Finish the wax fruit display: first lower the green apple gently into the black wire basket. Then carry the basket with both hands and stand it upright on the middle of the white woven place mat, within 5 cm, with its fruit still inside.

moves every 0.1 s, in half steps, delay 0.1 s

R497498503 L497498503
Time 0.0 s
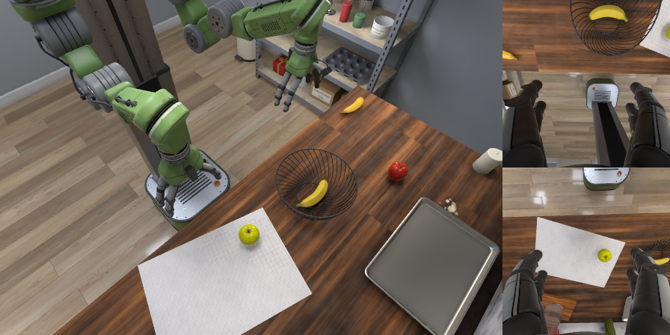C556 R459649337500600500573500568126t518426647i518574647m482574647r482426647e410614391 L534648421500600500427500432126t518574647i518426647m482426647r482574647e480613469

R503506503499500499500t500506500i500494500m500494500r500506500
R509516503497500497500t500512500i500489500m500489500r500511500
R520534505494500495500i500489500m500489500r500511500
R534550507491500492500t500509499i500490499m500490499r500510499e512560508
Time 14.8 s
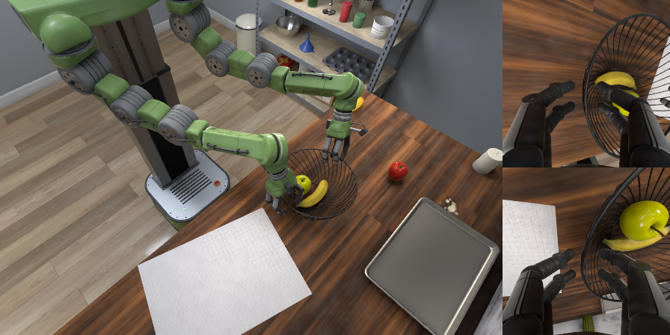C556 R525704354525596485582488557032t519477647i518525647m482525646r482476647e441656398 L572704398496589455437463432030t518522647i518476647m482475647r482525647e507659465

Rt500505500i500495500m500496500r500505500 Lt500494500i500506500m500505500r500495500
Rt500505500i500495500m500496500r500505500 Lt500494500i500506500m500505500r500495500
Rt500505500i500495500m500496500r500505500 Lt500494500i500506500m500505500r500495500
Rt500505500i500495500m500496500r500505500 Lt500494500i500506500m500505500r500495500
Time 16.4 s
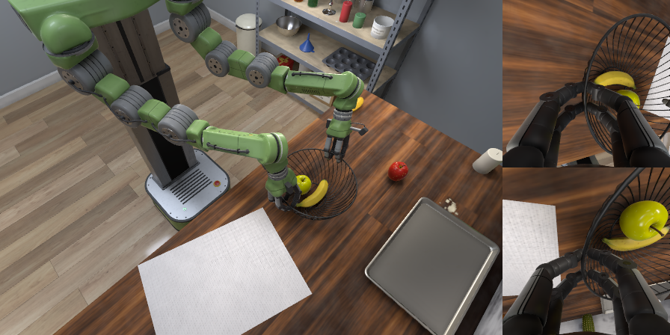C556 R525703354525596485582488557001t519492647i518509647m482508647r482493648e441656398 L572703398496589455437463432000t518503646i518496647m482493646r482507646e507658465

R493456502t500507497i500489496m500492496r500513494 L494454500t500495498i500509496m500507497r500493497
R492456503t500508496i500488495m500492495r500514493 L494454500t500495498i500509496m500508497r500492497
R493466502 L494464503i500510495m500508496r500492496
R496476502r500512494 L496476502m500509496
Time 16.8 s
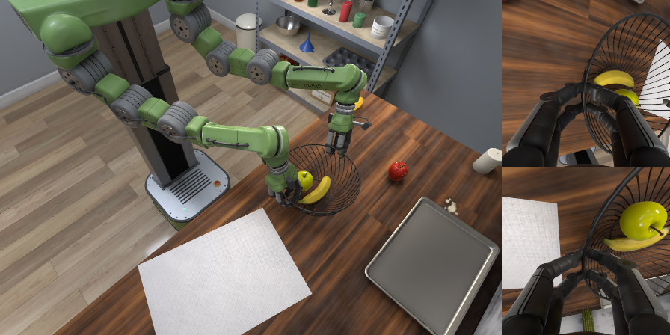C556 R525695354525596485582488556000t519493646i518508646m482505646r482495647e441652398 L572695398496589455437463432000t518501646i518497646m482494646r482506646e508654464

Rt500506497
Li500509496
hold
hold
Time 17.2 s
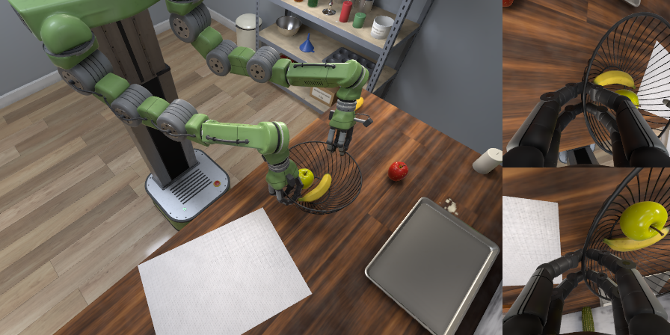C556 R525693354525596485582488556000t519494646i518508646m482505645r482495647e442651398 L572693398496589455437463432000t518501645i518498646m482494646r482506645e508652464

R493494502
hold
R490496496 L490494499
R481498491 L483494492
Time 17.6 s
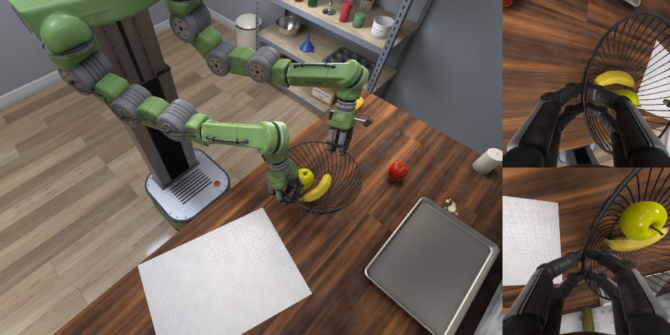C556 R525693354525596485582487556000t519494646i518508646m482505645r482495647e442651398 L572693398496589455437463432000t518501645i518498646m482494646r482506645e508652464

R470496480 L470496480
R455496466 L455496466
R439496454e472508474 L442496454e475522477
R429498444e465510470 L429494444e469524471
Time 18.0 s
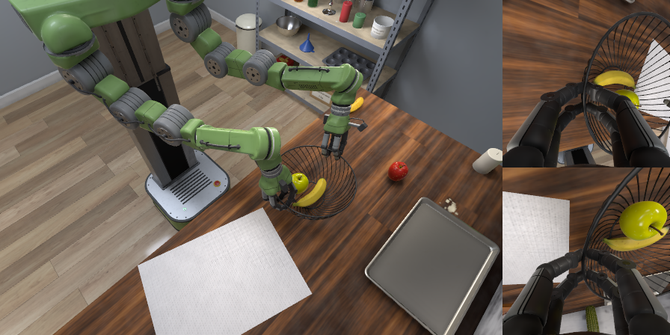C556 R518693348525596485582487556000t519494646i518507646m482505645r482495647e439654396 L565693392496589455437463432000t518500645i518498646m482494646r482506645e504654462

R423498439 L423494439
R422496437m500494497 L422496437
R422496437 L422496437
R422496437 L422496437
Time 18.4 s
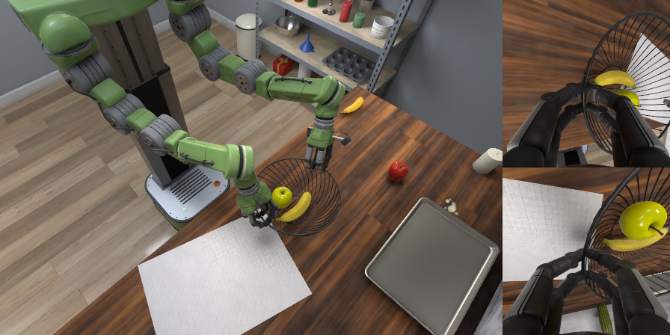C556 R503693334526596485581487556000t519494646i518507646m482505645r482495647e430658390 L549693378497590456437464431000t518500645i518498646m482494646r482506645e496658456

R422498437 L423496439
R423496436 L423494439
R423496436 L422496437
R422496437 L423496439
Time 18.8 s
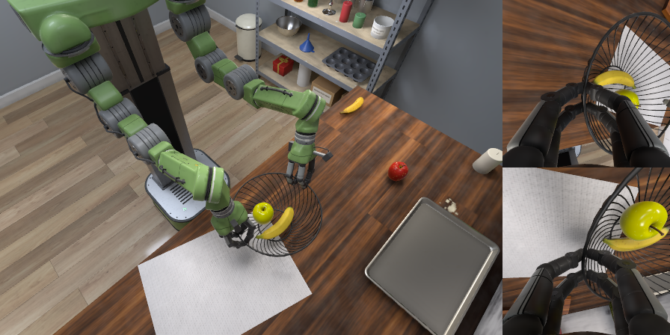C556 R486693320525596485581487557000t519494646i518507646m482506645r482495647e421659383 L533693364496590456437463432000t518500645i518498646m482494646r482506645e488659450

R423498439 L423496439
R423496439e468484464 L423496439e472500460
R423494439m500495498e468480464 L423496439e470498458
R423496439e468480461 L425496440e469488460
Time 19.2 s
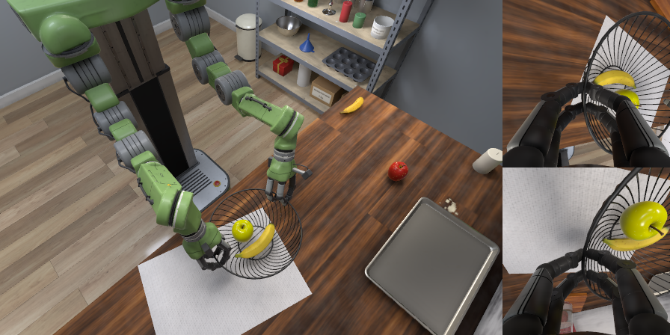C556 R470693305525596485581487557000t519494646i518507646m482506645r482495647e413658376 L516693349496590456437464432000t518500645i518498646m482494646r482506645e481658442

R425496440499500501500e470480461 L426494441e470480461
R427496443e469478463 L427494443e470478461
R433498448e472478466 L433498448e472478463
R441504455 L442504454e475478468
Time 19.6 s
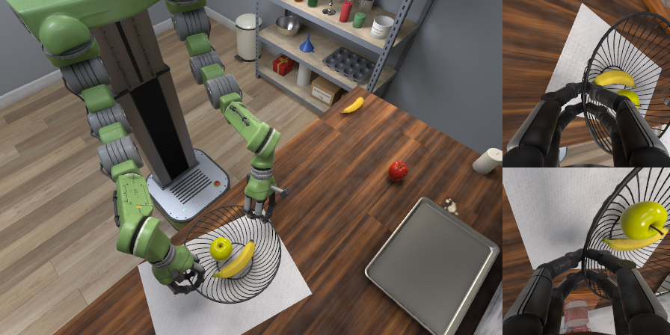C556 R454693292525596486582487556000t519494646i518508646m482506645r482495647e405655369 L501693335496590456437464431000t518500645i518498646m482494646r482506645e474655434

R452514463 L454516465
R465524476 L465526476
R477532487 L478532488
R490532496 L490530496
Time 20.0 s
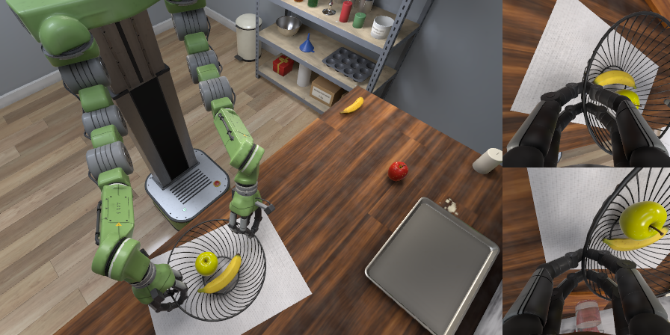C556 R445698283525596486582487556000t519494646i518508646m482506645r482495647e400653364 L491698327496590456437464431000t518500645i518498646m482494646r482506645e469652428

R496522502 L496524502
R497516506 L497516506
R497506506 L499508507
R497502506 Lt500495498
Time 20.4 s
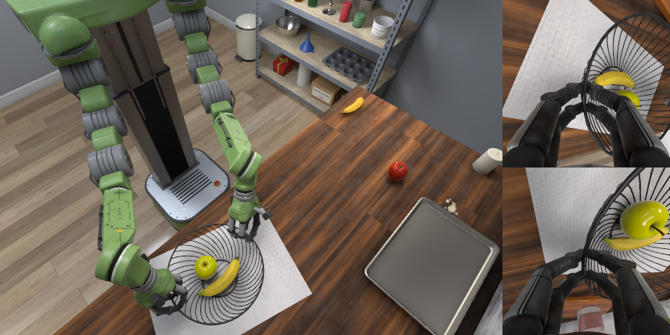C556 R444703283525596485582487556000t519494646i518508646m482506645r482496647e400656363 L490704326496589455437463432000t518503647i518496647m482494646r482506645e468654428

L499502504t500492496
hold
R500502503
hold
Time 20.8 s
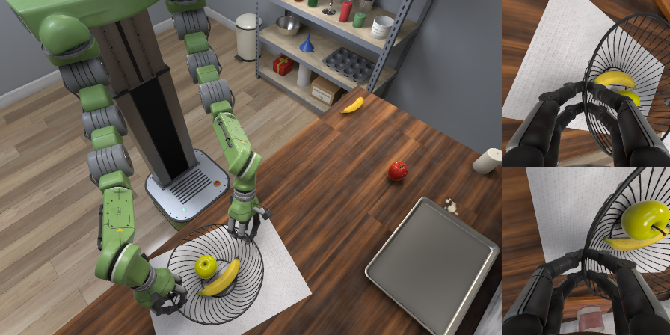C556 R444703283525596485582488556000t519494646i518507646m482506645r482496646e400656363 L490704326497589455437463432000t518505647i518494647m482494646r482506645e468655428

R500496506
R500496506
hold
Li500512494m500508496
R499496504499500501500 Lt500493495
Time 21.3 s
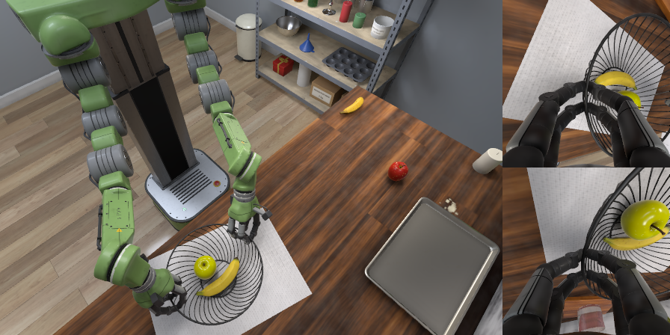C556 R443703282525596485582487556000t519494646i518507646m482506645r482496646e399656363 L490704326497589455437463432000t518505647i518494647m482494646r482506645e468655428

R499496504 Li500511494m500507496
Rm500496498r500510495 Lt500493496r500493497
Rm500497498r500509495 Lt500492496i500510495
R499498504500500500500t500504498i500492496m500499499r500506496 Lt500494497i500509496m500506497r500494497
Rt500501500i500498499m500502500r500500499 Lt500501498i500501498m500500499r500500499
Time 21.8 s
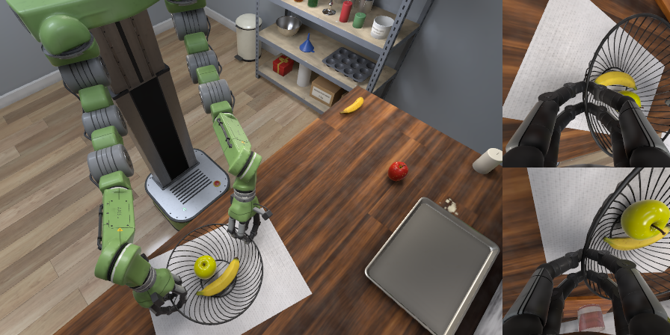C556 R443703282525596485582488556000t519494646i518507646m482506645r482496646e400656363 L490704326497589455437463432000t518506646i518495646m482494645r482506645e468655428

Rt500499500i500501500m500504500r500496500 Lt500512500i500489500m500489501r500511501
Rt500498500i500502500m500505501r500495501 Lt500518500i500481500m500483501r500517501
Rt500498499i500502500m500505500r500495500 Lm500485502
Rt500498499i500503500m500504500 Lt500508500i500489501
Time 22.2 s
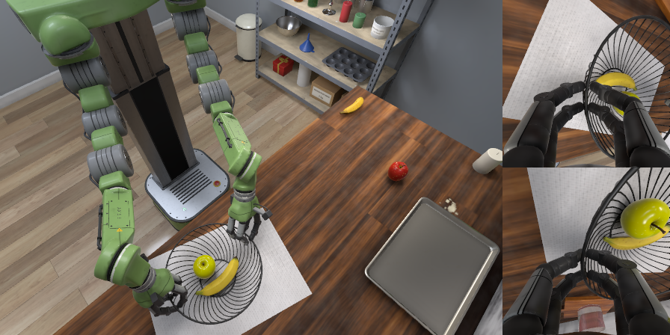C556 R443703282525596485582488556000t519492646i518508646m482509645r482493646e399656363 L490704326497589455437463432013t518516646i518487646m482486646r482513646e468655428

Rt500494500i500507500m500506500r500492500
Rt500488501i500512501m500512502r500487501 Lt500499500i500499500m500499500r500501500
Rt500489501m500510502 Li500501500
Rr500492500
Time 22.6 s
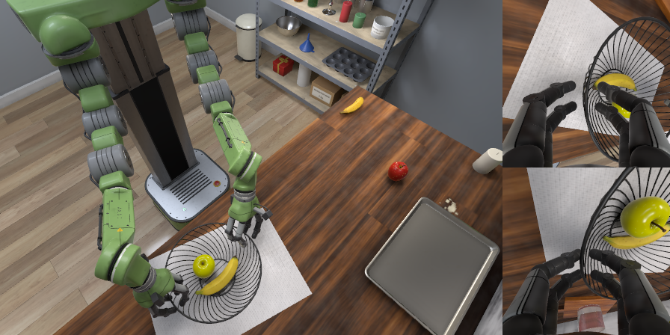C556 R443703282525596485582488556012t519486646i518514646m482515645r482485646e400656363 L490704326497589455437463432031t518524646i518476647m482477647r482523646e468655428

Lm500501500r500499500
Rt500499500r500499500 Lt500499500
Li500501500
hold
Rm500499500r500501500
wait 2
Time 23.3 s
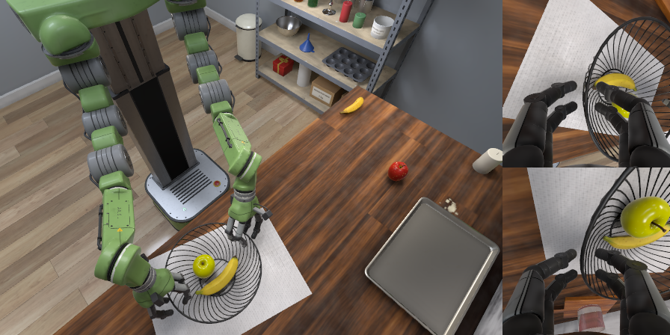C556 R443703282525596485582488556026t519479646i518521647m482522646r482478647e399656363 L490704326497589455437463432028t518522646i518478647m482478647r482522646e468655428

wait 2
R502496504 L502498507
R503496506 L503498508
R502496507501498499500
hold
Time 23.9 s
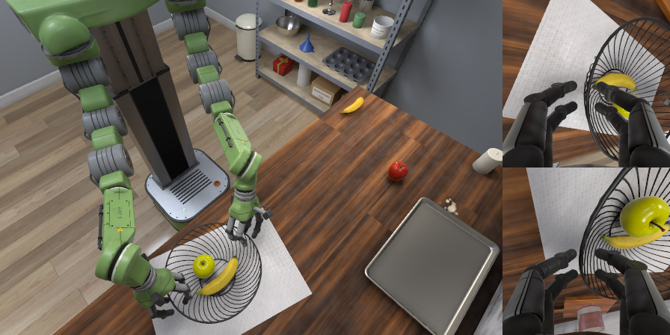C556 R444703283525596485582488556026t519479646i518521647m482521646r482478647e400656363 L491704327497589455437463432028t518522646i518478647m482478647r482522646e468655428

R499498504500500500500 L500498506
hold
R500496506t500497500i500504500m500503500r500497500 L500496506t500504500i500496500m500496500r500504500
R500488506t500491500i500509500m500509500r500492500 L502486510t500510501i500490500m500490500r500510501
R497476506t500486500i500514499m500514500r500487499 L503472514t500513500i500487500m500487500r500513500
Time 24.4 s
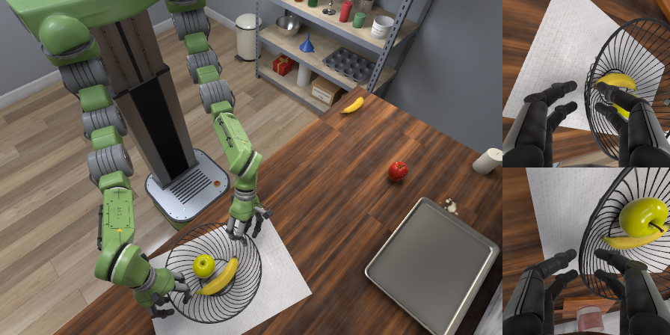C556 R444703283525596486581487557027t519478646i518521647m482522646r482478647e400656363 L491704327497589455437463432029t518522646i518478647m482478647r482522646e468655429

R492454506r500489500 L508454521t500510500
R487432507i500507500 L511436527i500494500m500494500r500506500
R486418509i500503500 L508422529
R488414510 L505416530
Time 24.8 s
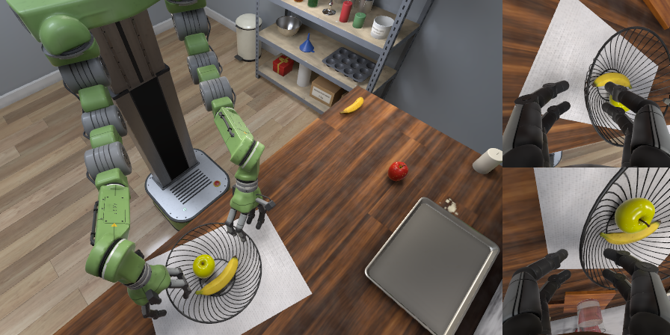C556 R442694283525596485581487557053t519465646i518534646m482534646r482466647e399652363 L492695330497589455437463432053t518535646i518466647m482466647r482534646e469654431

R489422509 L502424527
R490436507 L502436521
R493456507 L502454516
R496472507 L500472511
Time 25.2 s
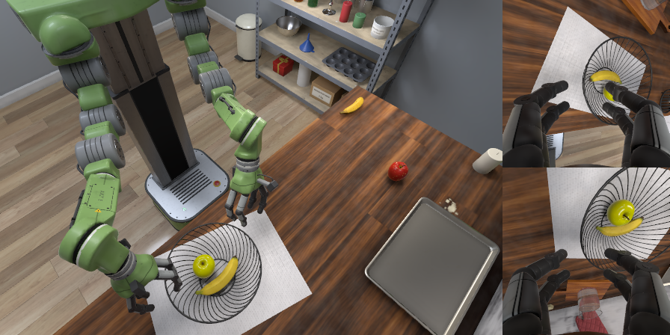C556 R440678284525596485581487557055t519465646i518535647m482535646r482465647e398643362 L493679335497589455437463432055t518535646i518465647m482465647r482535647e469647433

R497486506
L500494506
hold
hold
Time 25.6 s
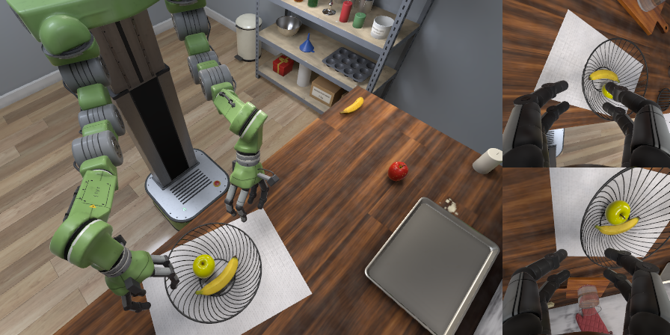C556 R439674285525596486581487557055t519465646i518535647m482535646r482465647e398641362 L493675336497589455437463432055t518536646i518465647m482465647r482535647e469645433

L500498503
hold
hold
hold
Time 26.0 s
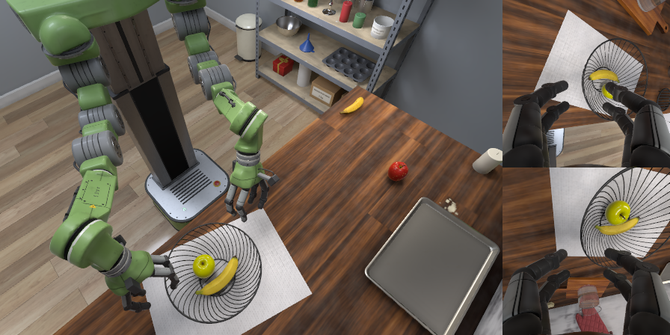C556 R439674285525596486581487557055t519465646i518535647m482535646r482465647e398641362 L493675336496589455437463432055t518536646i518465647m482465647r482535647e469645433

hold
hold
hold
hold
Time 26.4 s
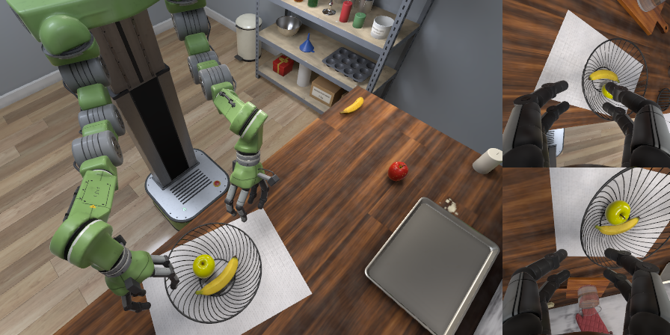C556 R439674285525596486581487557055t519465646i518535647m482535646r482465647e398641362 L493675336497589455437463432055t518536646i518465647m482465647r482535647e469645433

hold
hold
